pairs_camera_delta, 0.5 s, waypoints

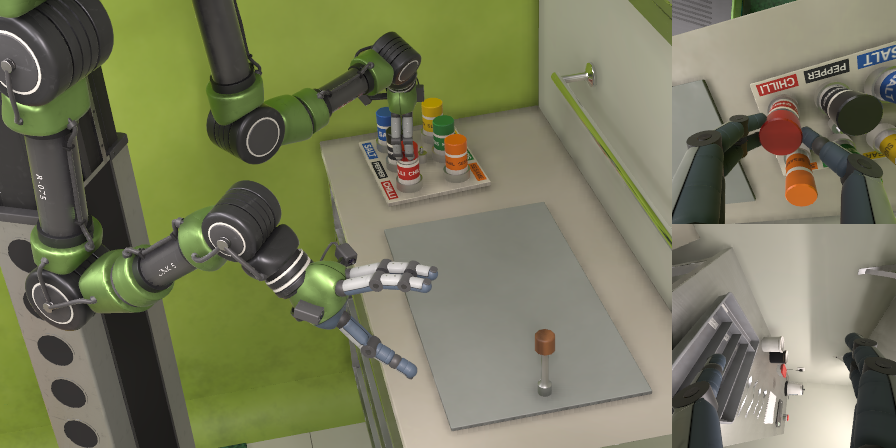R 90 117 1298, 93 30 -23, 9 -77 -63, 126, tips 0 -75 146, 12 74 147, -12 74 147. L 139 -154 2212, 10 84 54, 15 -54 83, 34, tips 0 24 144, 12 -26 146, -12 -28 146. Base. Camera 1246, -10 -82 -57

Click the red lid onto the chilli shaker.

R: position x=-1 y=+0 z=+0 rotation rx=+0.1 ry=+0.0 rz=-0.1 index index_x=+0 index_y=+0 index_z=+0 middle middle_x=+0 middle_y=+0 middle_z=+0 | L: position x=+2 y=+16 z=+11 rotation rx=+0.1 ry=+0.8 rz=+0.1 grip=-15 thumb thumb_x=+0 thumb_y=-40 thumb_z=-21 index index_x=+0 index_y=+38 index_z=-18 middle middle_x=+0 middle_y=+39 middle_z=-18 | base forward=-1 left=+0 turn_left=+0.0
